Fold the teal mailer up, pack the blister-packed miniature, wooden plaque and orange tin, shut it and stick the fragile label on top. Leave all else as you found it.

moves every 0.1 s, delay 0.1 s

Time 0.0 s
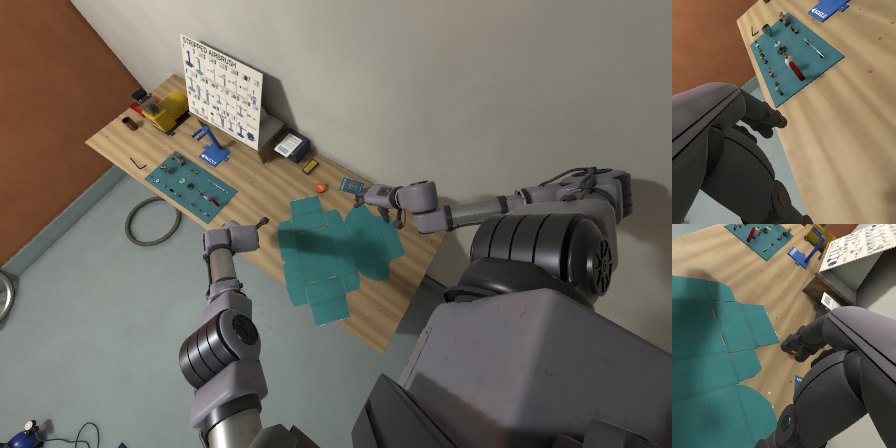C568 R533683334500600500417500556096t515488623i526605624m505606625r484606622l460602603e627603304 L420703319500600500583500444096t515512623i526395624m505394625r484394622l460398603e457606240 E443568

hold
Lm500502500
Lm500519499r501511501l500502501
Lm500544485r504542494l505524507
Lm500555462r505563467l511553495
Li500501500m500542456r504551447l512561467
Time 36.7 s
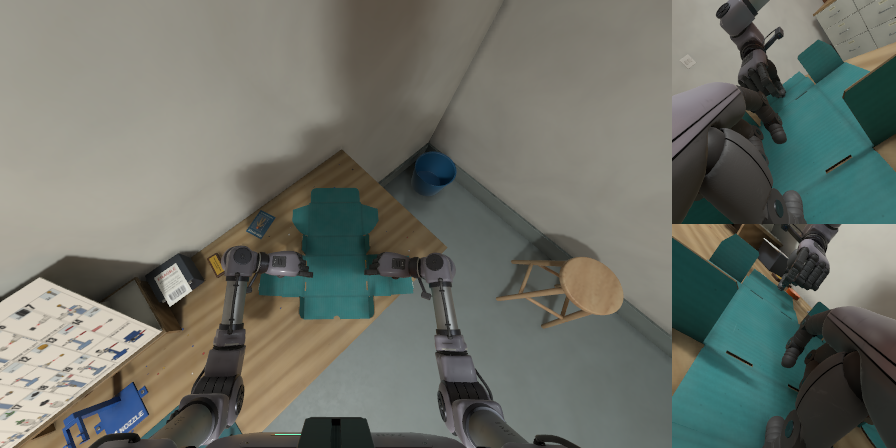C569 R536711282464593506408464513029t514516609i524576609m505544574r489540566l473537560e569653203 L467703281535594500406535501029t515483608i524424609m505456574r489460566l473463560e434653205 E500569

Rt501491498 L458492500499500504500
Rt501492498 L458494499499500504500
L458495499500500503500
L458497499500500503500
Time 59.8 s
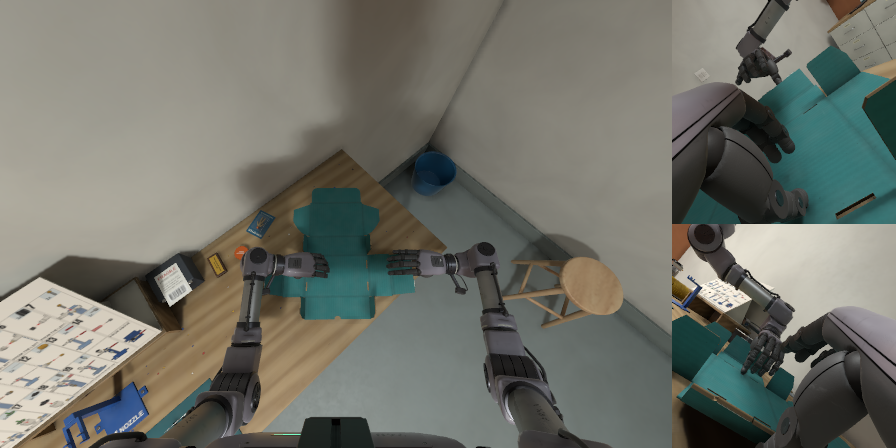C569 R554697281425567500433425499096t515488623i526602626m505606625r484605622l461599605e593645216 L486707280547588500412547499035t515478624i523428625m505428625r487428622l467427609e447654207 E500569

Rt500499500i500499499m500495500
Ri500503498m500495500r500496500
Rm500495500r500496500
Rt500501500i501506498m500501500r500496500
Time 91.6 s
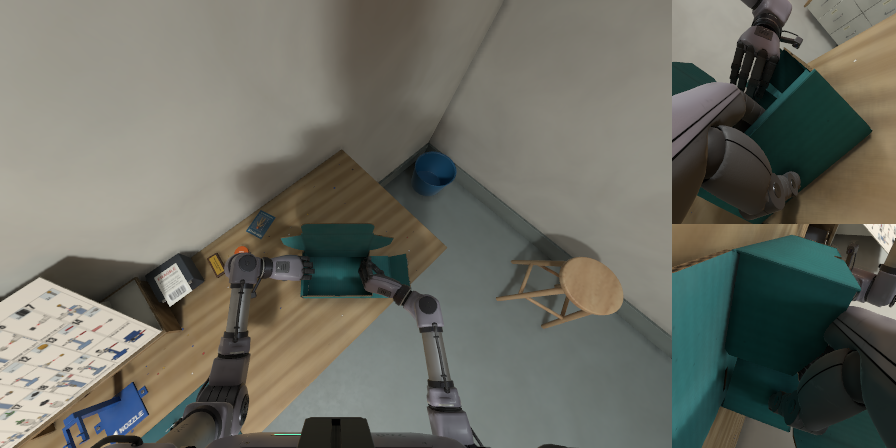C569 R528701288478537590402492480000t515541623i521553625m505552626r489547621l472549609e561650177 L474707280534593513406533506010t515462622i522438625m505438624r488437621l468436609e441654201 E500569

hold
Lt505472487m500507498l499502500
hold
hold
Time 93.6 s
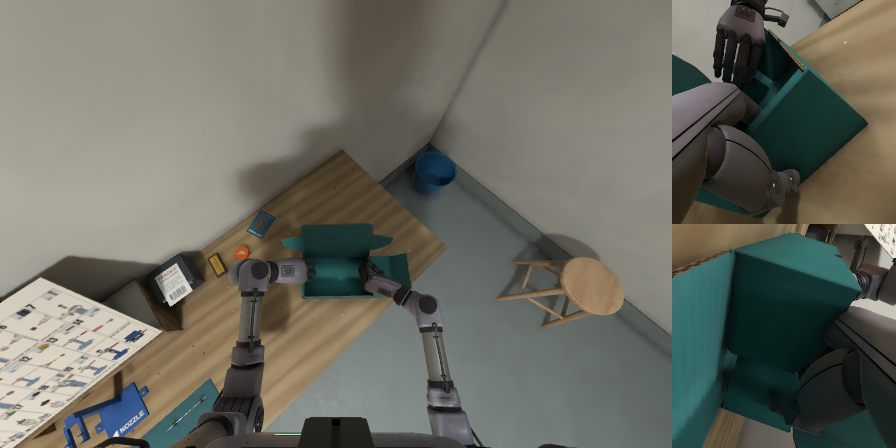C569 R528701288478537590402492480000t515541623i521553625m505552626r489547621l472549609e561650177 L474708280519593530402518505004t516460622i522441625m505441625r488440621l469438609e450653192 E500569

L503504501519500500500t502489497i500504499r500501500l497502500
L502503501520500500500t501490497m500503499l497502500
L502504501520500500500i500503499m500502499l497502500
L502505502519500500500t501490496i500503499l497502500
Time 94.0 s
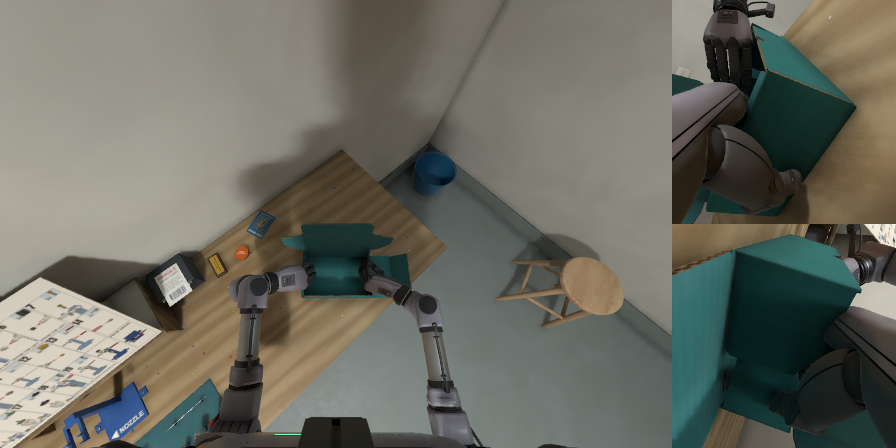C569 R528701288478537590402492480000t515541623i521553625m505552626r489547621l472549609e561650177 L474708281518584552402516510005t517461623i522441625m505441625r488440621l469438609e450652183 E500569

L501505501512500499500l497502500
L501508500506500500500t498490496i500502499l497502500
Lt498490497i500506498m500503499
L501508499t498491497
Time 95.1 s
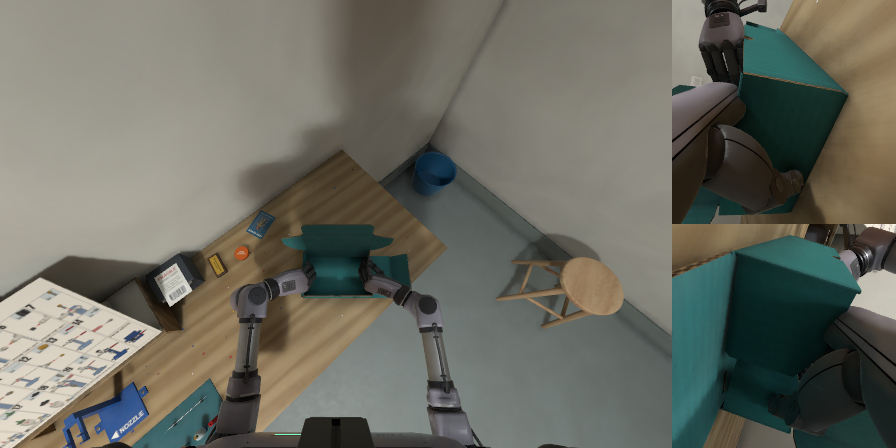C569 R528701288478538590402492480001t514539624i521555625m505554626r489547621l471549609e561650177 L474708282518578560402515511005t518462623i521442625m505441625r488440621l469439609e449651181 E500569

Rt500500499i500501500r500502500l500502500
Rt500496500i500504500m500504500r500505500l499505500
Rt501491501i501509500m500510500r499513501l497512501
Rt501490501r498521502l498509500
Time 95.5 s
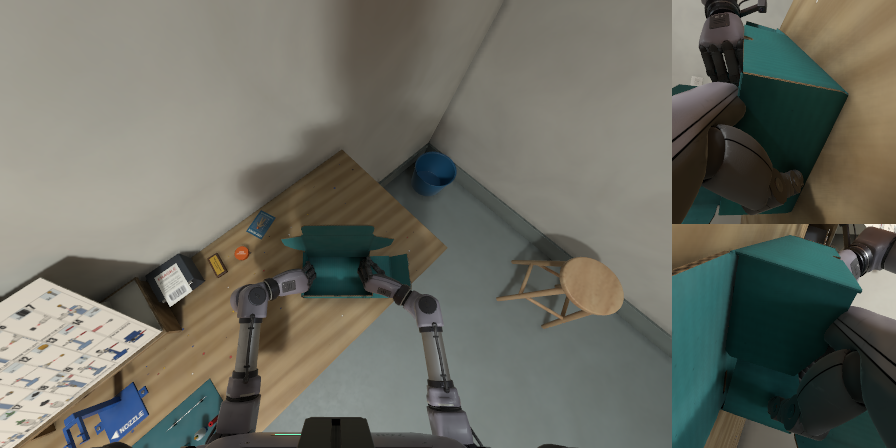C569 R528701288478538590402492480009t514535623i522559625m505558626r489552621l470555610e561650177 L474708282518577560402515511005t518462623i521442625m505441625r488440621l469439609e449651181 E500569

Rt501495501i500504500m500506500r499516501l498510500
Rr500505500
hold
R502501495499500500500t500498500i500503500m500503499r500501500l499504500
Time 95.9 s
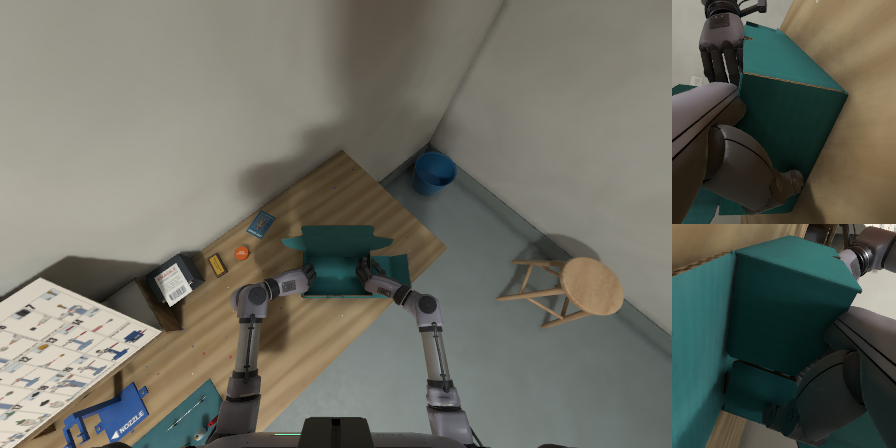C569 R528701288478539589402492480019t515529624i522563625m505564626r488565622l468565610e561650177 L474708282518577560402515511005t518462623i521442625m505441625r488440621l469439609e449651181 E500569

R505495487489499501500t500494500i501507500m500506499r500505500l499506500
R507491483483499501500t500493500i501507500m500507500r499506500l499507500
R509493487484499500500
R508497491485499501500i500502500
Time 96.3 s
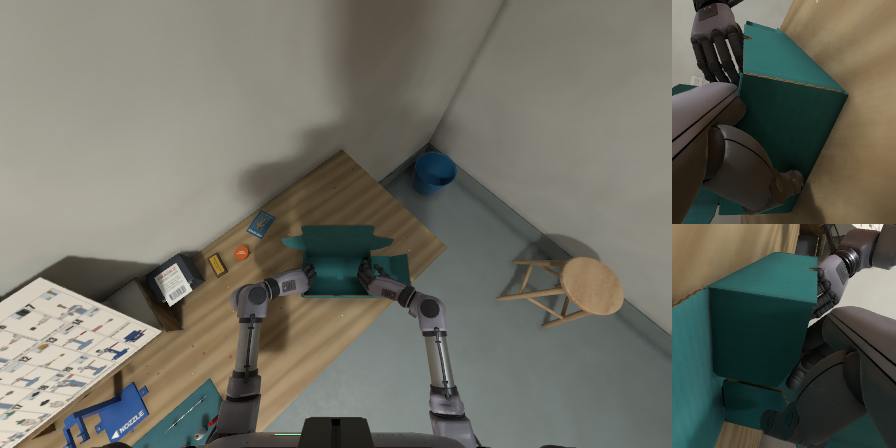C569 R531699282476558578403486481033t515523624i523571625m505571625r487571622l467572610e562649174 L474708282518577560402515511006t517462623i521442625m505441625r488440621l469439609e450651181 E500569

R507498491486499501500
R505499491486499501500t500501500i500499500m500499500r500499500l500499500
R503500488485499501500i500499500
R501500487484499501500i500501500l500498500
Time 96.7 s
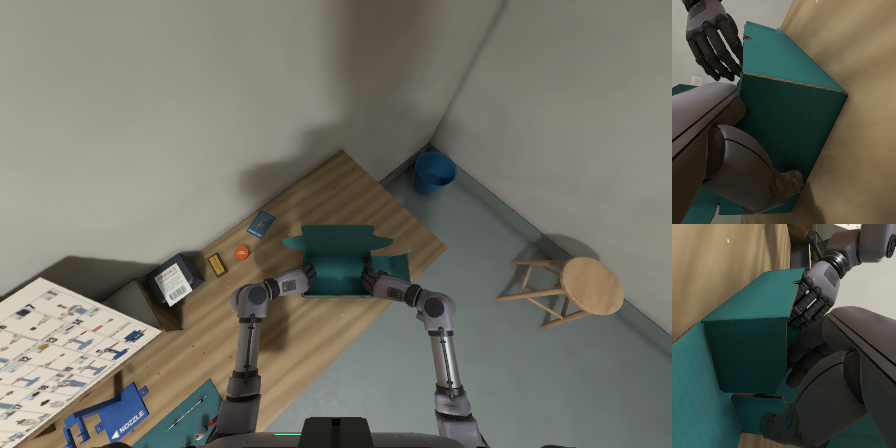C569 R532699278474571565403481482032t515523624i523570625m505571625r487571622l467572610e564649175 L474708282518577560402515511006t517462623i521442625m505441625r488440621l469439609e449651181 E500569

R500500486484499502500t500505500i500499500m500499500r500499500
R497500490486498502500t500501500
R491500495489498502500t500502500m500499500
R486500499491499502500t500498500
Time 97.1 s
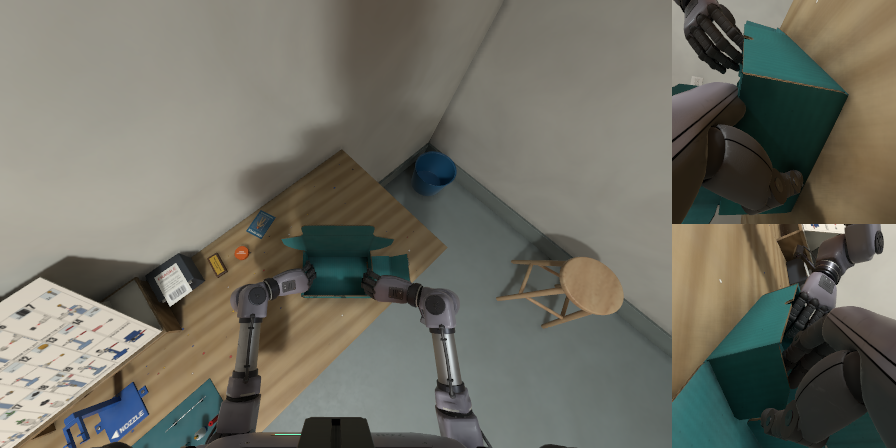C569 R530699273471583547404475485029t515526624i522569625m505569625r487570622l467570610e563650177 L474708282518577560402515511005t517462623i521442625m505441625r488440621l469439609e449651181 E500569

R485501500493499502500
R488500500493499502500
R494498500491499502500
R499492501492499502500t500503500i500498500m500497500r500497500l501497500
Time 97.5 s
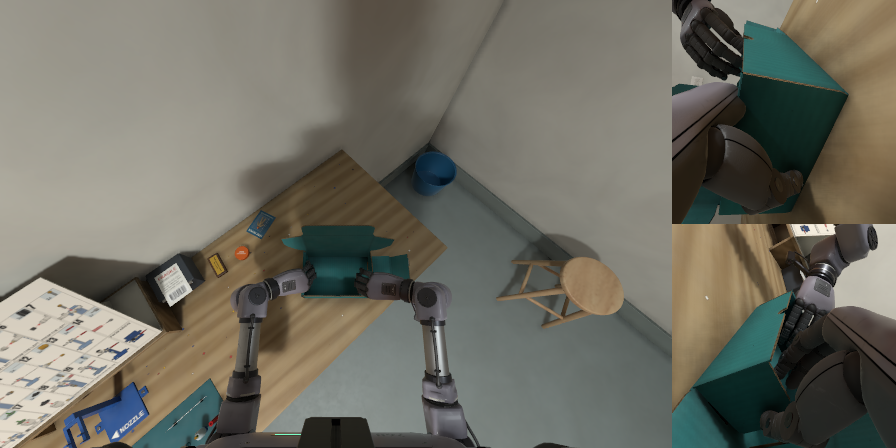C569 R525699273468587537405470487030t515524624i522569625m505569625r487570622l467570610e557651182 L474708282518577560402515511005t517462623i521442625m505441625r488440621l469439609e450651181 E500569

R501483501t500506499m500498500
R503476500t501515497i499493499m500496499r500496500l501496500
R508474501498499502500t502526491i499487496m500493497
R518478504496499504500t500496501i500501500m500501500r500501500l500501500
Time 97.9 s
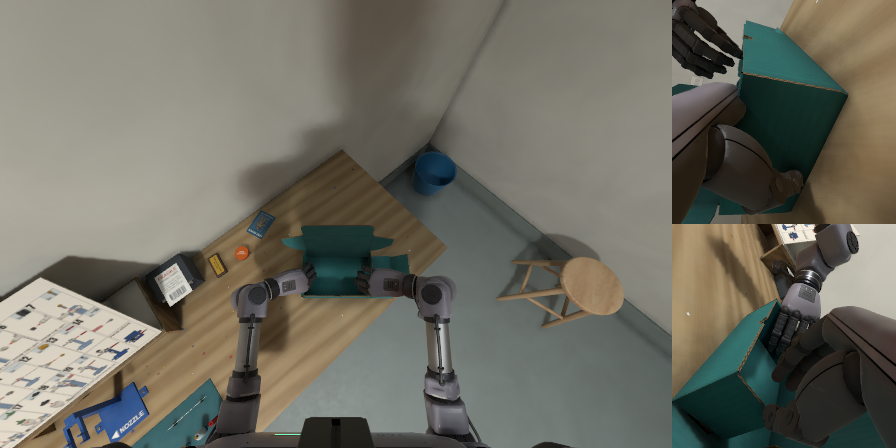C569 R528689273465588534406468487003t516543620i522559623m505563624r488565622l468566610e561652183 L474708282519577560402515511006t517462623i521442625m505441625r488440621l469439609e449651181 E500569

R530487507495498506500t499488503m500503501
R537496508494497508500t499481505i501510503m500506502r500504500l499504500
R539500509493498508500m500504501r500503500
R538500509493498508500
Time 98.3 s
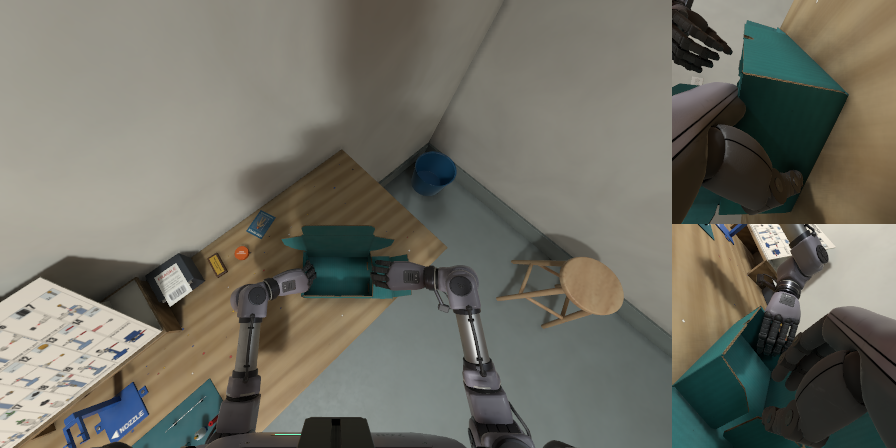C569 R540687276457586526410459487028t515525624i522569626m505569625r487569622l467570610e588647190 L474708282519577561402515511006t517462623i521442625m505441625r488440621l469439609e449651181 E500569

R537500508494498508500t500495500i500504500m500504500r500504500l499504500
R537501508494498508500t500499500i500501500m500501500r500501500l500501500
R534502507494498508500t500496500i500504500m500504500r500504500l499504500
R528505506496498508500t500499500i500501500m500501500r500501500l500501500
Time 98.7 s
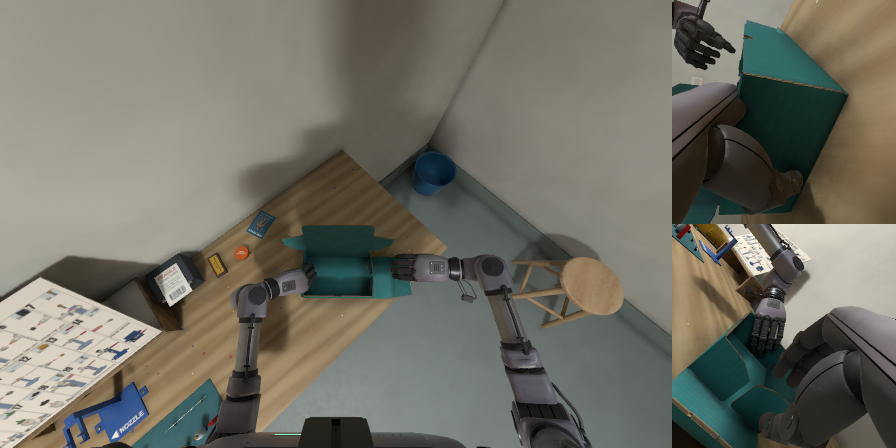C569 R557687280445582516417446489036t515522625i523572626m505572626r487573622l466573610e603641199 L474708282519577561402515511006t517462623i521442625m505441625r488440621l469438609e449651181 E500569

R518509503498498508500t500496500i500504500m500504500r500504500l499504500
R511513500499498507500t500499500i500501500m500501500r500501500l500501500
R506515499499498507500t500496500i500504500m500504500r500504500l499504500
R501517499499499506500t500499500i500501500m500501500r500501500l500501500
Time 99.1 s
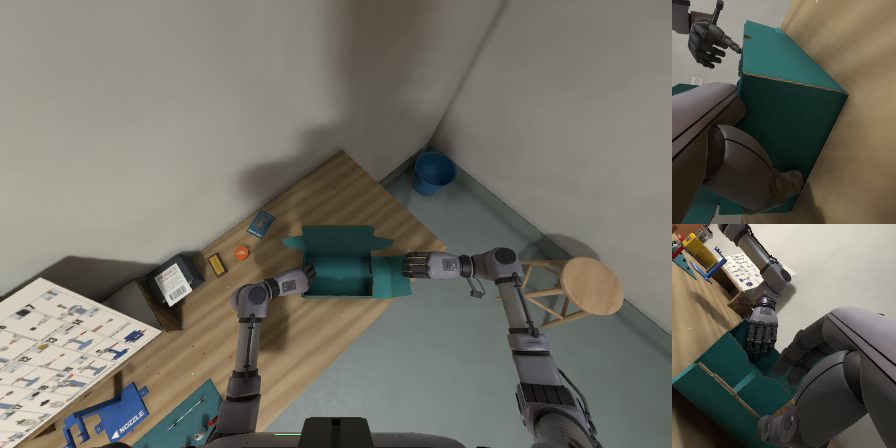C569 R561691280436576513423437488040t515519625i523574626m505575626r487575622l466575610e603641206 L474708282519577561402515511006t517462623i521442625m505441625r488440621l469438609e449651181 E500569

R495519499500499506500t500495500i500504500m500504500r500504500l499504500
R490520498500499505500t500499500i500501500m500501500r500501500l500501500
R486520499500499504500t500495500i500504500m500504500r500504500l499504500
R482517499500499503500t500499500i500501500m500501500r500501500l500501500
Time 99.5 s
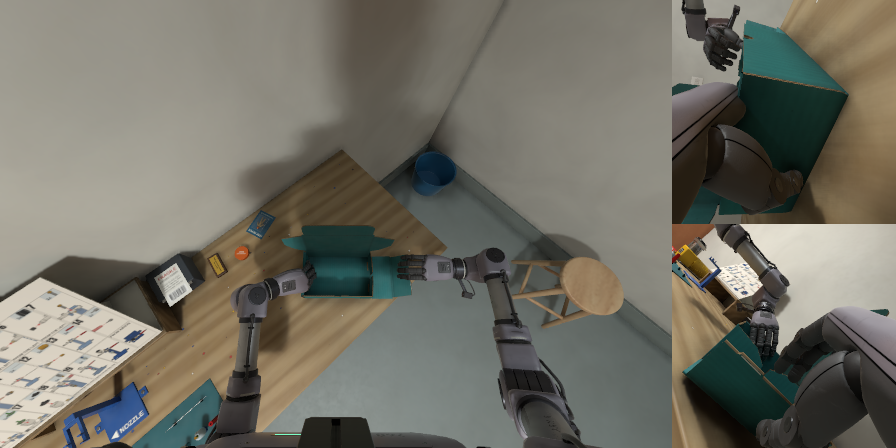C569 R556700279430570512429431487048t515515625i523578626m505579626r486579622l465579610e596644211 L474708282519577561402515511006t517462623i521442625m505441625r488440621l469438609e449651181 E500569

R478512499t500496500i500504500m500504500r500504500l499504500
R481508499t500493500i501507500m500506500r499507500l499506500
R490503500t500490500i501510500m500510500r499510500l498508499
hold
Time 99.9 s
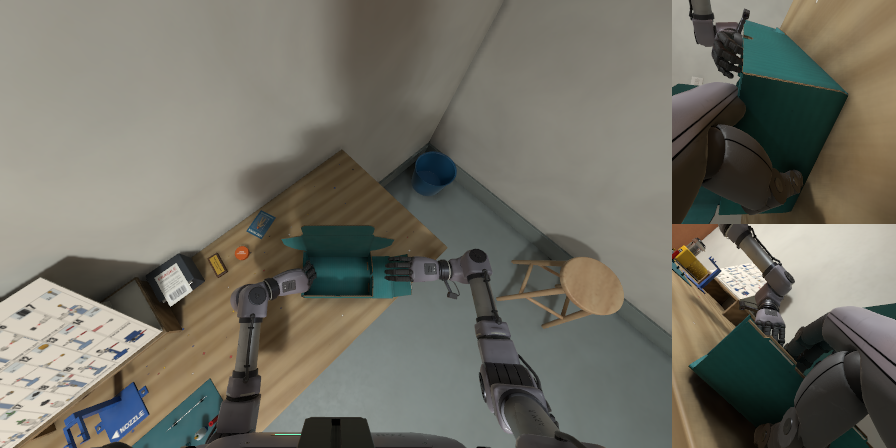C569 R549703280429570512430430487064t515507625i524587626m505587626r486587622l464587609e590647212 L474708282519577561402515511006t517462623i521442625m505441625r488440621l469438609e450651181 E500569

R501500499
hold
Rl500501500
hold
R501500499
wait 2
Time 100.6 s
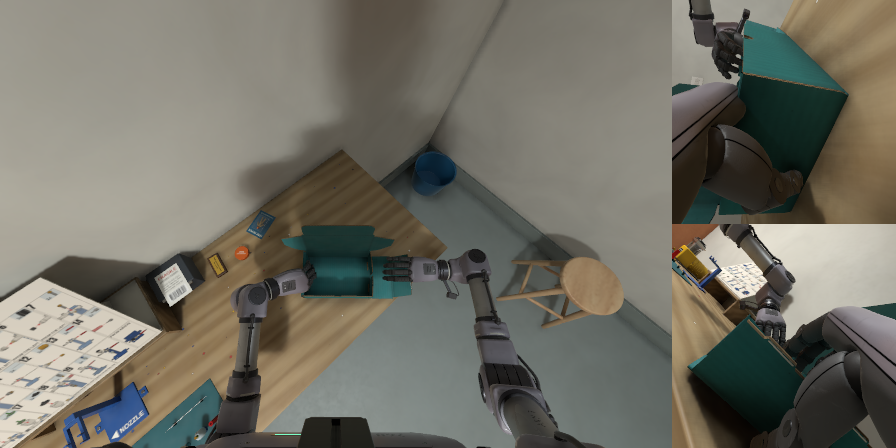C569 R549703279429570512429430487069t515505625i524589626m505589626r485589622l463589609e590647211 L474708282519577561402515511006t517462623i521442625m505441625r488440621l469438609e449651181 E500569

hold
R490500498500501497500t500496500i500504500m500504500r500504500l499503499
R481500497500502495500t500497500i500503500m500503500r500503500l500502500
R483499497500502499500t500495500i501505500m500505500r500505500l499504499
R491496499500500504500t500497500i500502500m500502500r500502500
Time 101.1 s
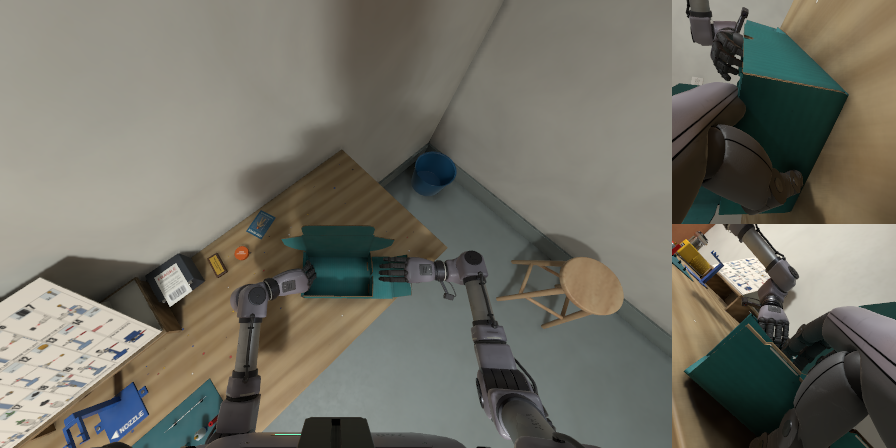C569 R545703279432572513426433488075t515502625i525592626m505592626r485592622l463592608e587648207 L474708282519577561402515511005t517462623i521442625m505441625r488440621l469438609e449651181 E500569

R493490499t501494500i500505500m500505500r500505500l499504498
R490484500i500503500m500503500r500503500
R488481499500500502500t500494500i501505500m500505500r499506500l499504498
R486480499500499505500t500498500r500503500l500502499
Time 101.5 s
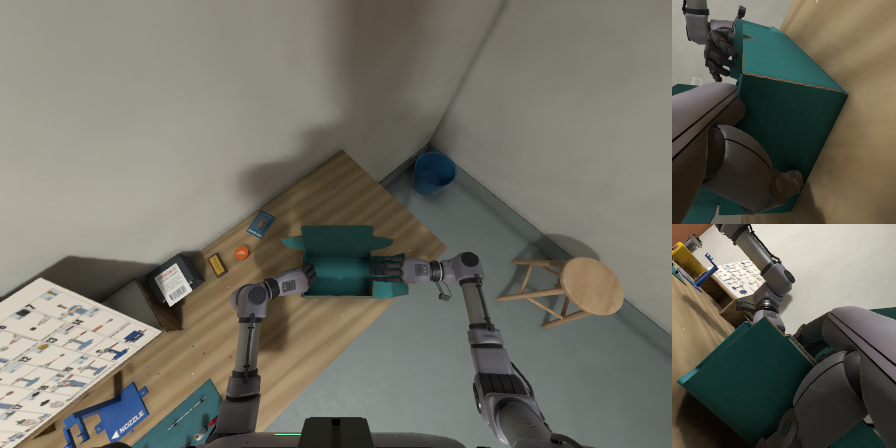C569 R541698278430570513429431488090t515492624i525597626m505597626r485597622l462595606e587649205 L474708282519577561402515511006t517462623i521442625m505441625r488440621l469439609e449651181 E500569

R485481499500499509500t500498500i501505500m500506500r499506500l499503499
R484483499500498511500t501504502m500503500r500503500l500501500
R485485499500498512500m500503500r500503500l500502499
R487486499500498512500t501503501i500499500m500499499r500499500
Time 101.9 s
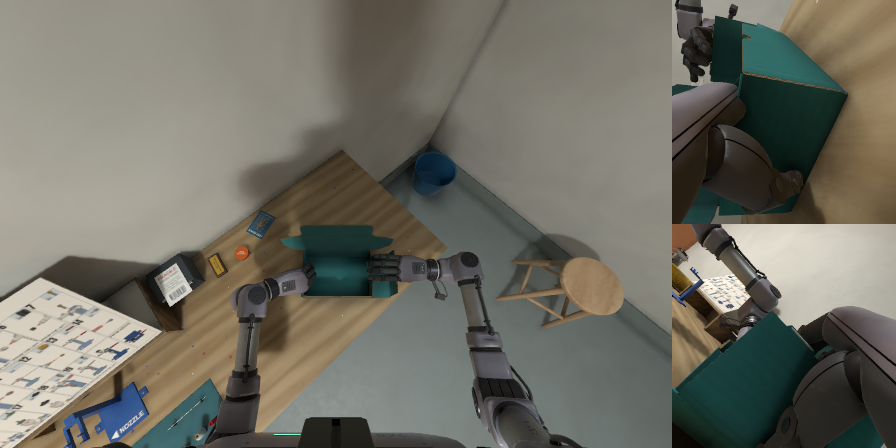C569 R534689278420559511440421486096t515486623i526602625m505602626r484602622l461598605e585649206 L474708282519577561402515511005t517462623i521442625m505441625r488440621l469439609e449651181 E500569

R489489499500498511500t500510503i500495501m500499500r500495500l500498501
R489492499500498510500t500521505i499490502m500495500r501494500l500498501
R490495500500498509500t500516504i500494501m500498500
R493498500500498508500t500507502i500498500m500498500r500497500l500499501
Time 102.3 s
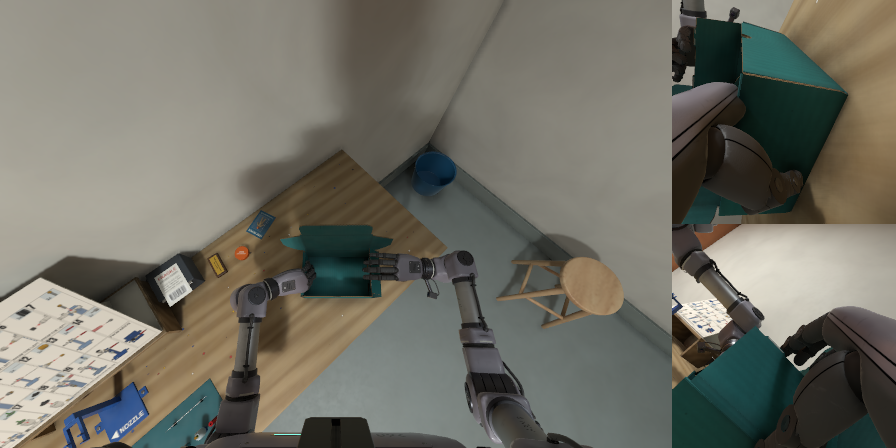C569 R529685278412547509452413485083t515498626i525594627m505599626r485597622l462595607e582650208 L474708282519577561402516511005t517462623i521442625m505441625r488440621l469439609e449651181 E500569

R498505500498499509500t500501500i500500499m500499500r500499500
R502511500496499509500t500502500m500498500r500498500l500498501
R501512501t501506501i500498500m500498500r500498500
R499512500t501507501i500497500m500497500r500496500l501497501
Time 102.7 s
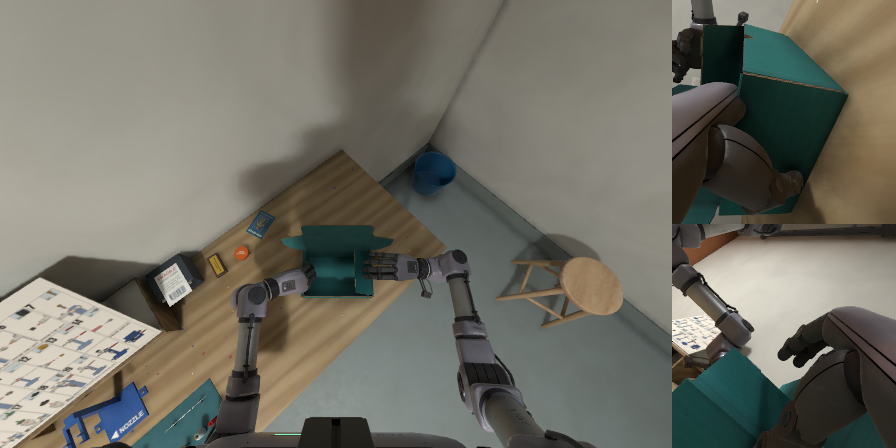C569 R529687278408538506462409487082t514498626i525594626m505597625r485595622l462594607e580650214 L474708282519577561402515511006t517462623i521442625m505441625r488440621l469439609e449651181 E500569

R498512499t501507501i500496500m500497500
R498511499t501508501i500496500m500497500r500497500l500498501
R498509499t502508500i500496500m500497500r500497500l500498501
R496508499499500499500t502507500i500496500m500496500 Lr500501500
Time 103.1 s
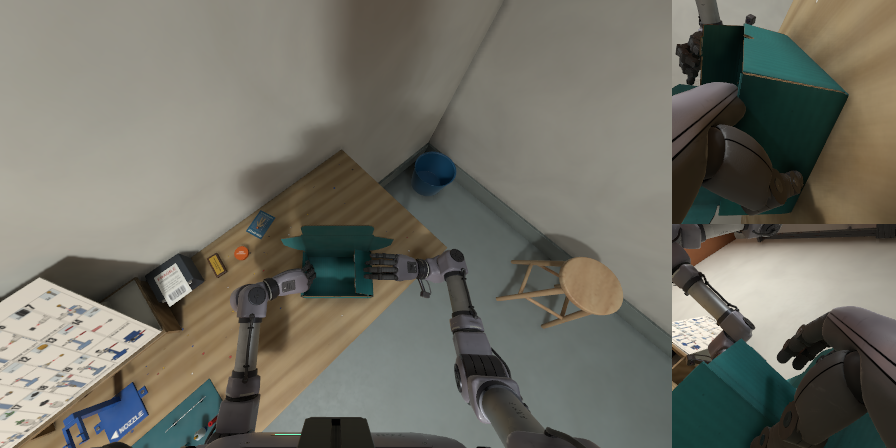C569 R530691278408538506461409487068t514508627i524589626m505594625r485591622l463591608e579650216 L474708282519577561402515511006t517462623i521442625m505442625r488440621l469439609e449651181 E500569

R495508499t502507500i500495500m500496500r500497500l501497501
R495508499500500498500t502508499i500494500m500495500r500496500l501497501
R493507499500501495500t502508499i500494500m500495500r500496500l501496500
R492506499499501493500t502510498i500493499m500494499r500495500l501495500 Lr500501500
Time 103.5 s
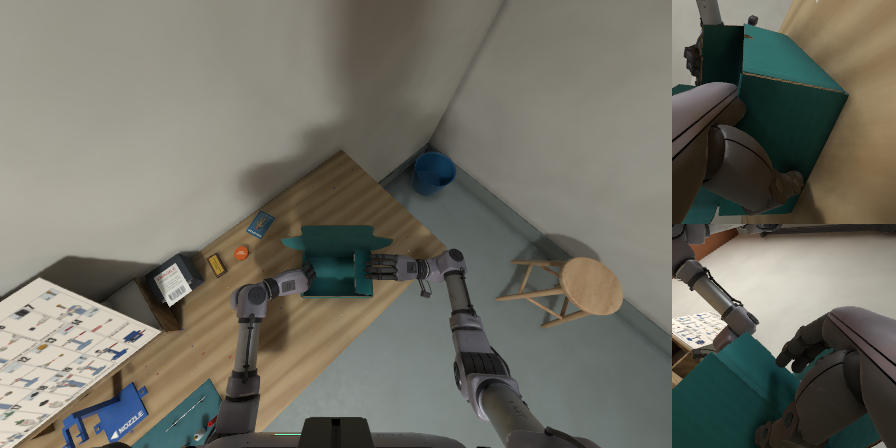C569 R530693279410544507456411487054t514516625i524582626m505588625r486587622l464587610e579650215 L474708282519577561402515511006t517462623i521442625m505442625r488440621l469439609e449651181 E500569

R491506499499501492500t502515497i499488498m500489499r500496500
R491507499500501491500t503514497m500489499r500495500l501496500
R490507498500502489500t502494500i500503500m500497501 Lr500501500
R489507498500502487500t503493501i500505501m500499501r500495500l501496500
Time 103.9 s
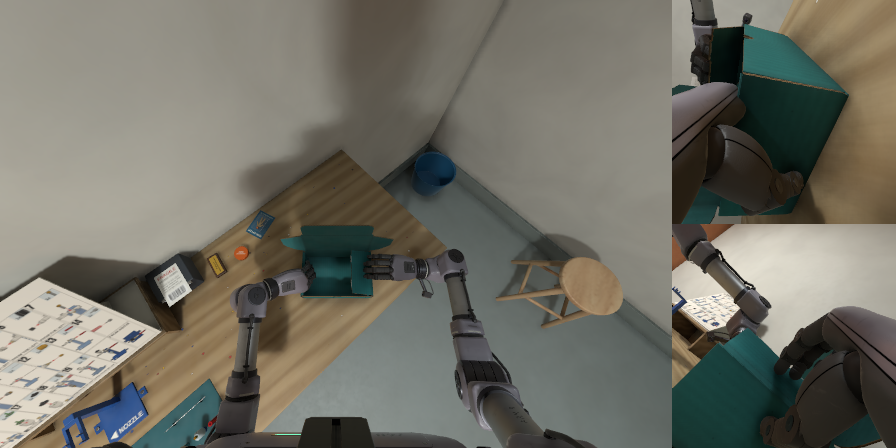C569 R529695279419558509442420488039t513522623i523574625m505577625r486581622l465581610e579651210 L474708282519577561402515511006t517463623i521443624m505442625r488441622l469439609e449651181 E500569

R489508498499502486500t503491501 Lr500502499
R493508500499502486500m500498500r500499500l500499500
R495507500500502487500t501507500i500497500r500497500l501497500
R497507499500502487500t499510499i500496499r501494500l501495500 Lr500501500
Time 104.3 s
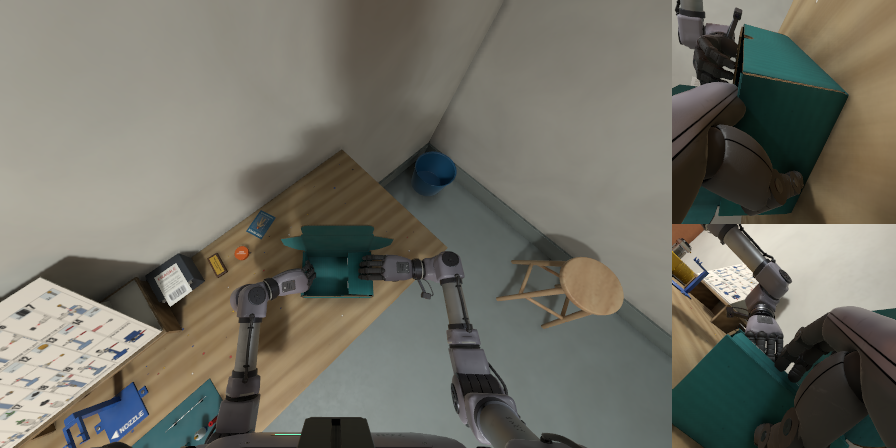C569 R527698279432573510427433490051t516513624i523579626m505577625r486578622l465578609e575652205 L474708282519577561402515511006t517462623i521443624m505442625r488441621l469439609e449651181 E500569

R498507499500503487500l501495500
R497507500500502487500
R497507500500502487500t501504500i500497500r500499500
R497508500500502488500i500497500 Lr500502499
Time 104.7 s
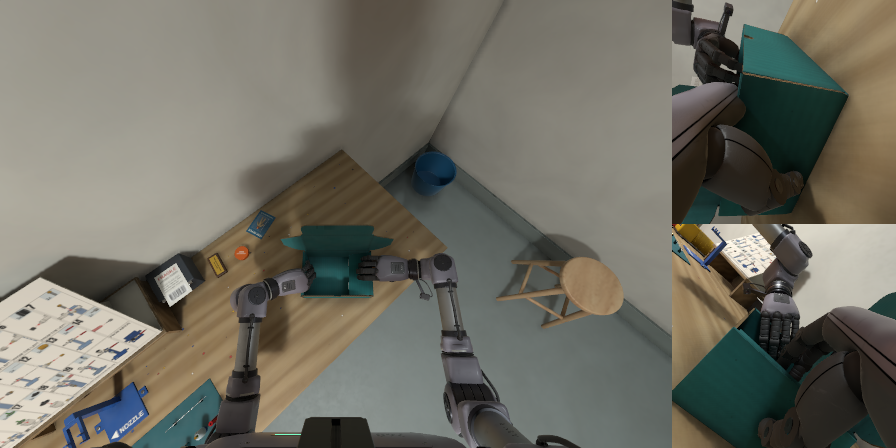C569 R527701279445583511416446492044t514518624i523577625m505577625r487573622l466574609e570653201 L474708282519577561402515511006t517462623i521443624m505442625r488441622l469439609e449651181 E500569

R498508500500502488500
R499508500500502488500
R500508499500502488500t500505500i500495500m500497500r500498500l501497500 Lr500501500
R500508499500502488500
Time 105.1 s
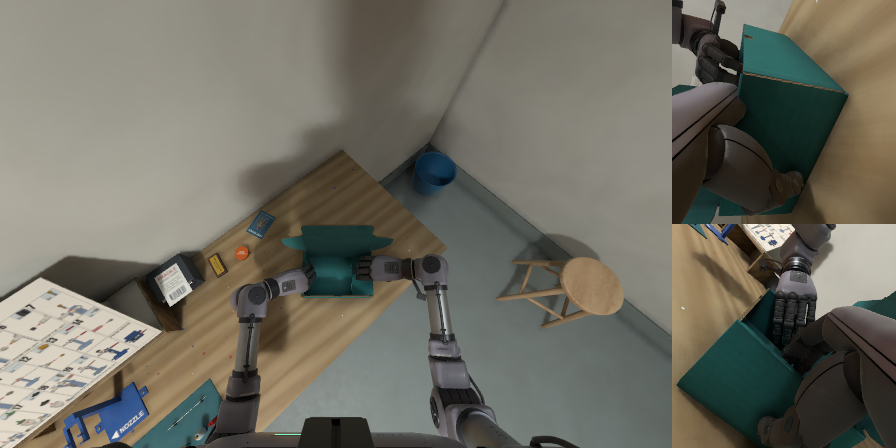C569 R526704280460591513408460495043t515519624i523577625m505577625r487573622l466574610e562654199 L474708282519577561402515511006t517462623i521442624m505442625r488441621l469439609e449651181 E500569

R500508499500502489500t500505500i500495500m500497500r500497500
R501507500500502490500t500506499i500495499m500497499r500497500l500498500
R503505500t500508499i500494499m500496499r500497500l500498500
R504503499500500499500t501508498i500494499l501497500
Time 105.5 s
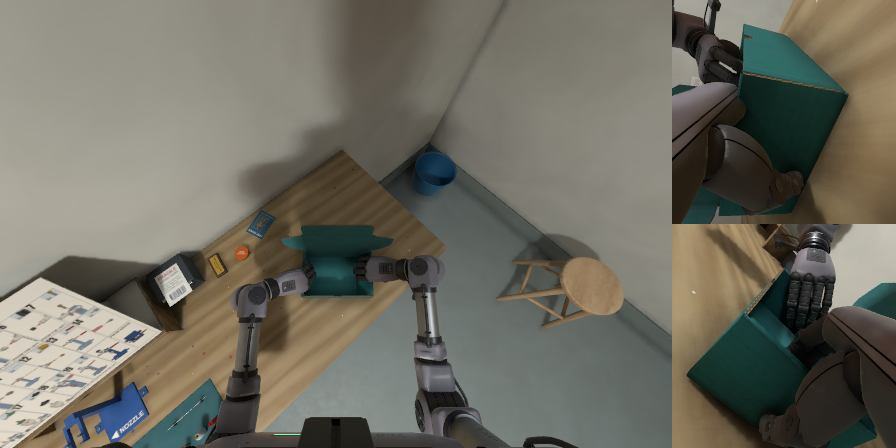C569 R527706280473595514404474497035t515523624i523573625m505573625r487570622l467570610e555654199 L474708282519577561402515511006t517462623i521442625m505442625r488441622l469439609e449651181 E500569

R506502499500499503500t501509499i500494500m500497500r500498499
R506502499500499504500t501508499i500494500m500497500r500497499
R506501500500500504500t501508499i500493499m500497500r500497499l500498500
R505500500500500504500t501509498i499492498m500495499l501497500
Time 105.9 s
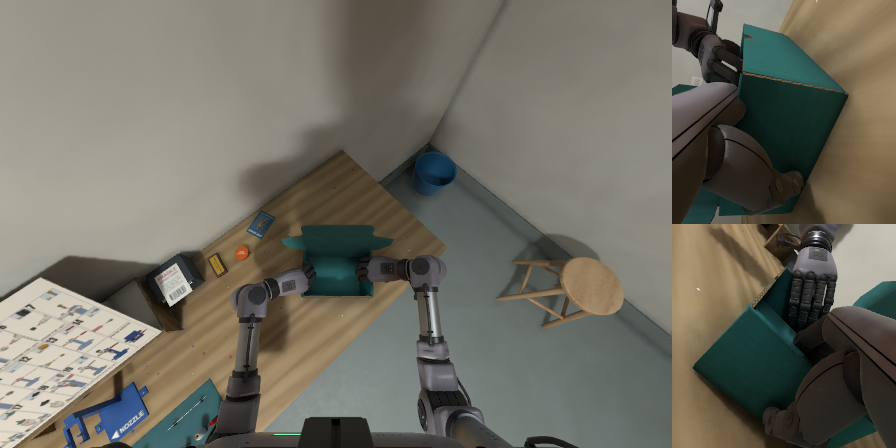C569 R529707280469594513405469496024t515530623i522569625m505569625r487567621l468567610e560654199 L474708282519577561402515511006t517462623i521442625m505442625r488441622l469439609e449651181 E500569

R506500500500499504500t501509498i499491498m500495499r500497499l501497500
R506500500500499503500t501510498i499490498m500494499r500496499l501497500
R505500500500500502500t501510498i499489498
Rt501511497i499488497m500493498r500496499
